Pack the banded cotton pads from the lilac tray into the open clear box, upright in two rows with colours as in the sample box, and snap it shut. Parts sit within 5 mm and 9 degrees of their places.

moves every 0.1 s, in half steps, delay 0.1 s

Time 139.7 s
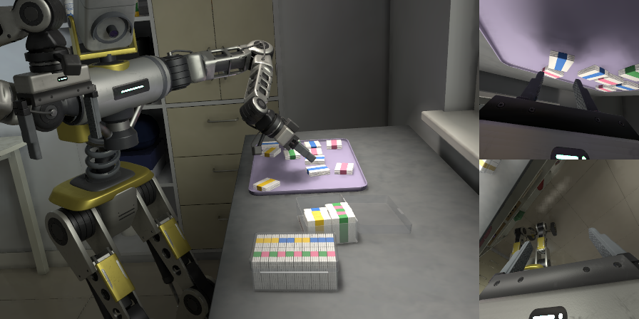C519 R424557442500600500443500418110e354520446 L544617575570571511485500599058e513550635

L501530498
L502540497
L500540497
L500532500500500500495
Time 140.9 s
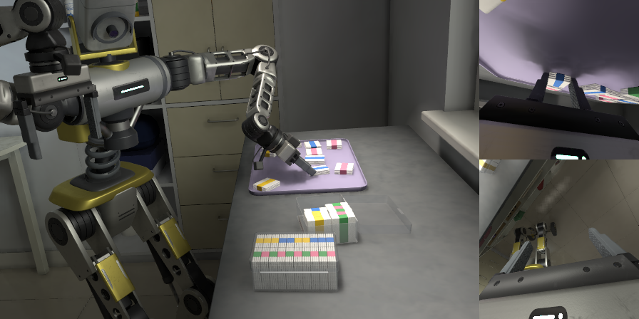C519 R424557442500600500443500418110e354520446 L544628575570571511485500599039e516554631

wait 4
L500502500
hold
hold
L500490500
L498472499499500502500
L500446493495496504500
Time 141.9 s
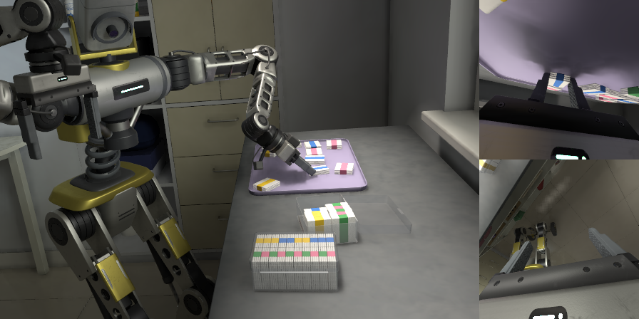C519 R424557442500600500443500418110e354520446 L544626575570571511485500599038e515553632

L499430484493492507500
L497432470486486512500
L493444458478482516500
L493454455476480520500
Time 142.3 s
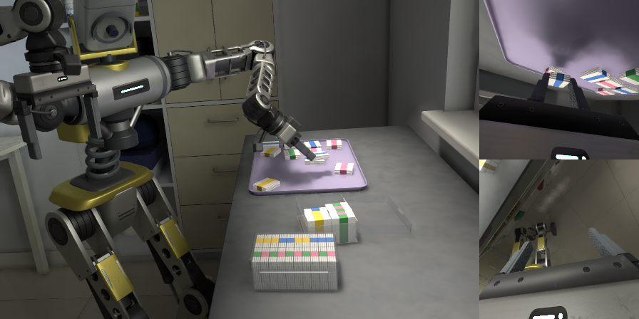C519 R424557442500600500443500418110e354520446 L543612570564577510477507597038e515548633

L493458455476480520500
L494460454476480520500e508474479
L492464453476478520500
L492470453476478520500
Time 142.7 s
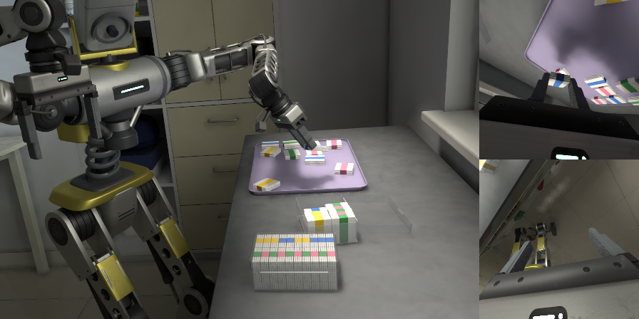C519 R424557442500600500443500418110e354520446 L541603560550586503460520589038e517543628

L494476454476480520500
L493482455476480520500
L493486455476480520500
L494488454476480520500
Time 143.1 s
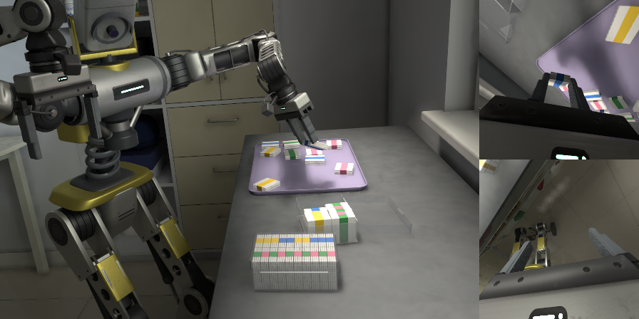C519 R424557442500600500443500418110e354520446 L540598550537593494443527577038e518542624

L494492454476480520500
L493496455477480518500
L493498458477480518500
L492500457476480520500
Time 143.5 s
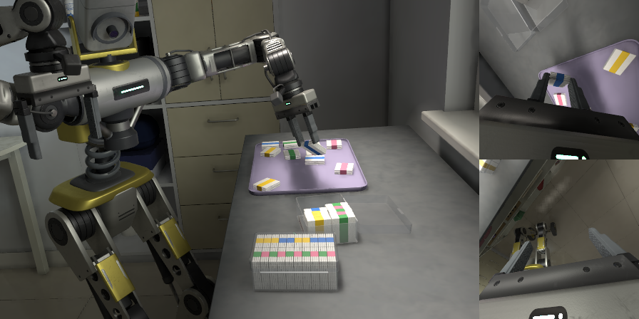C519 R424557442500600500443500418110e354520446 L538596541526595484429530564038e519542622

L493502455474480519500
L493502455474480519500
L493502455476480520500
L494504454476480520500
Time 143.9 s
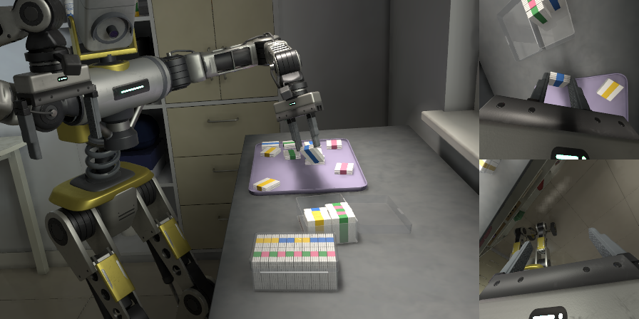C519 R424557442500600500443500418110e354520446 L536597530514593467415528544038e520545619

L494506454476480520500
L491506454476480520500e503506492
L493504455474480519500e502506494
L493506455476480520500e503514492
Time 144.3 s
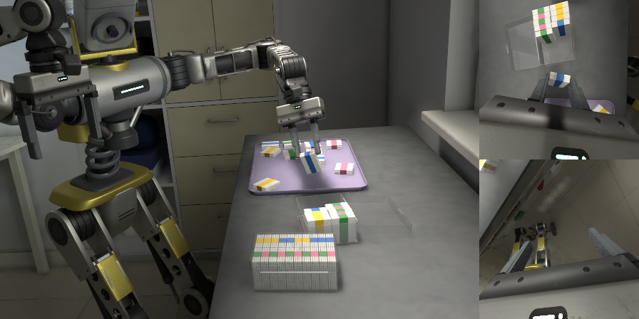C519 R424557442500600500443500418110e354520446 L535598519507588452405521525038e521547617

L493508455476478520500e504524491
L494506454476478520500e503520490
L493508455477480518500
L492506460478482516500
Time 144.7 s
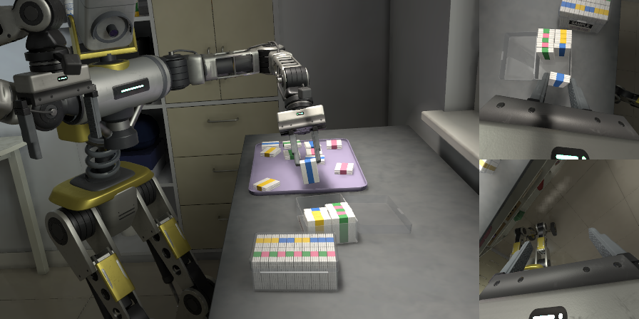C519 R424557443500600500443500418110e354520446 L533599509503578438401509506038e522552614

L495506467481486513500
L496504478487490508500
L498502489495496504500
L500500497499498502500
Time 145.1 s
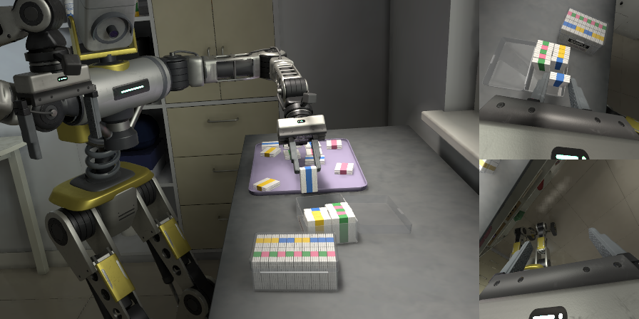C519 R424557442500600500443500418110e354520446 L532600503503571430400500496038e522554613

hold
L502500501500500500500
L500500500
hold
L499506492
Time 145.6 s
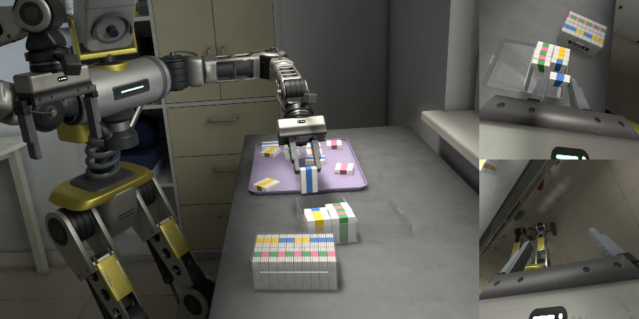C519 R424557442500600500443500418110e354520446 L532600503503571429400500496038e522554613

L500512483
L501518468
L499524460500502500500
L500530458
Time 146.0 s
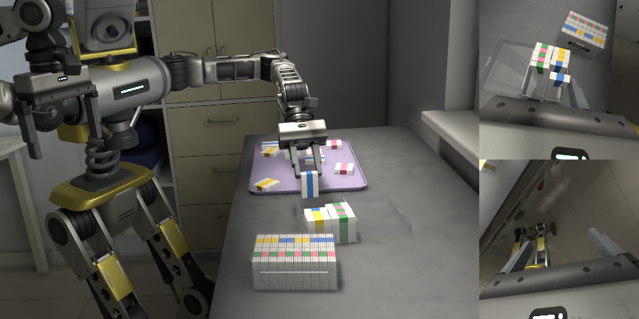C519 R424557443500600500443500418110e354520446 L532603498503571429400500496038e523556607

L501534464
L501536471
L501532478
L502524487
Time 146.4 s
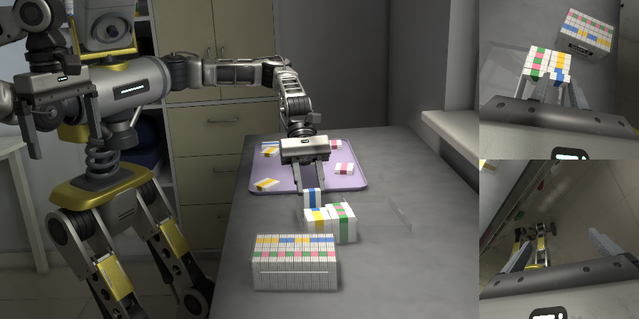C519 R424557442500600500443500418110e354520446 L532611490502571429400500497038e524560599

L501512491
hold
hold
hold
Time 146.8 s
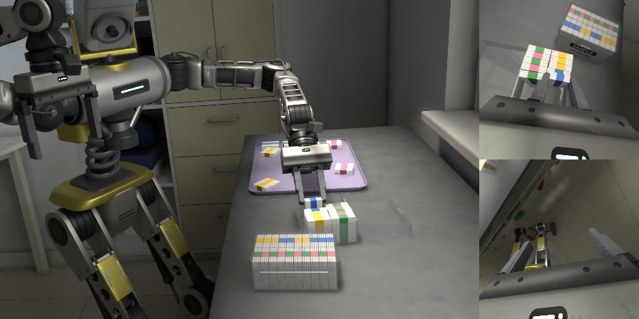C519 R424557442500600500443500418110e354520446 L533613489502571429400500496038e524561598

L500500500500500500520
hold
hold
hold
L500492500
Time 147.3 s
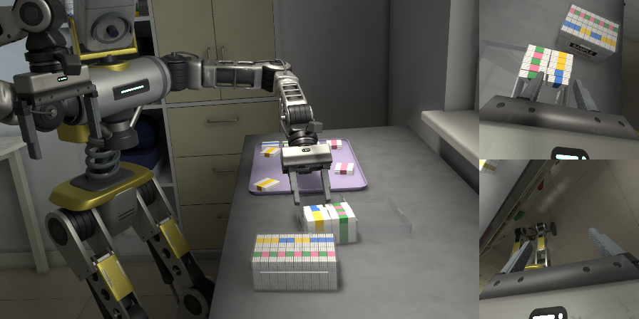C519 R424557442500600500443500418110e354520446 L533613489502571429400500496058e524561598

L500480500
L498468506502496504500
L494462518506488512500
L493468527509480519500
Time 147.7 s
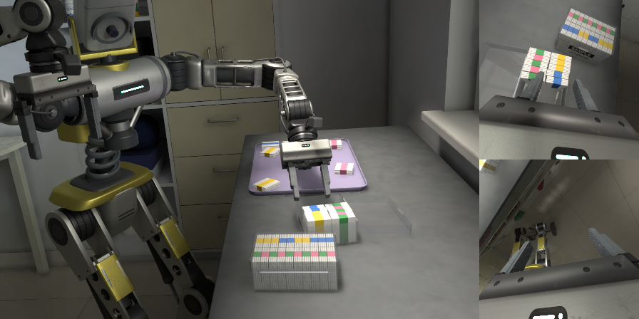C519 R424557442500600500443500418110e354520446 L532608490502572430400498494058e524558600

L491484533510476524500
L490496535509476526500e499484522
L492498536509476526500
L492496536511474525500
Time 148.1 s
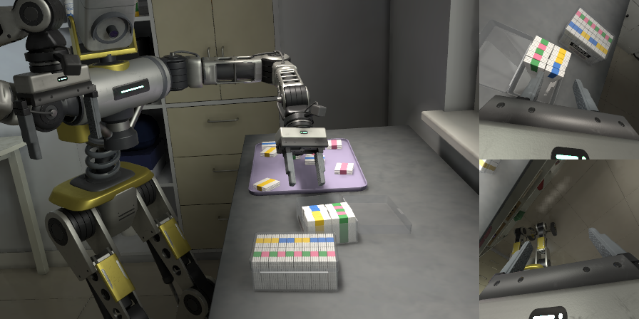C519 R424557442500600500443500418110e354520446 L530605497501577436405481476058e524554605

L490496535511474525500
L489496536511476525500
L489498536510476527500
L490498535510474527500
